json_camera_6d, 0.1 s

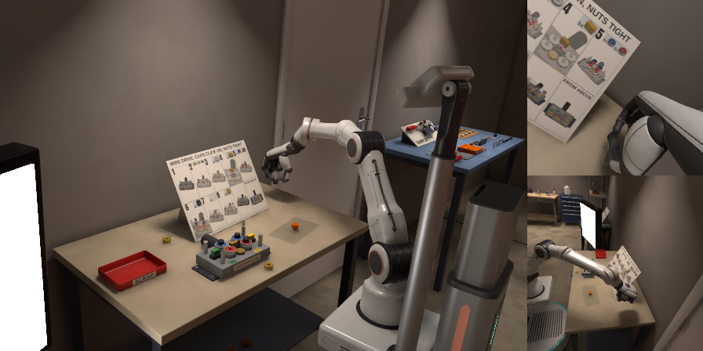R 51 26 2013, -6 93 36, -77 -27 57, 3, tips 24 49 155, 26 82 157, 9 64 89, -14 61 79, -31 59 73. Base. Camera 794, 6 -94 -34
{"arm": {"position": [0.051, 0.026, 2.013], "rotation": [-0.631, 0.238, -0.738, -0.773, -0.272, 0.573], "gripper": 0.003, "thumb": [0.024, 0.049, 0.155], "index": [0.026, 0.082, 0.157], "middle": [0.009, 0.064, 0.089], "ring": [-0.014, 0.061, 0.079], "little": [-0.031, 0.059, 0.073]}, "base": [0.000, 0.000, 0.000]}

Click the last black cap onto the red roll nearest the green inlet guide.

{"arm": {"position": [0.049, 0.031, 1.958], "rotation": [-0.581, 0.247, -0.776, -0.812, -0.248, 0.529], "gripper": 0.000, "thumb": [0.026, 0.056, 0.152], "index": [0.026, 0.076, 0.155], "middle": [0.009, 0.064, 0.089], "ring": [-0.015, 0.061, 0.079], "little": [-0.031, 0.059, 0.073]}, "base": [0.000, 0.000, 0.000]}
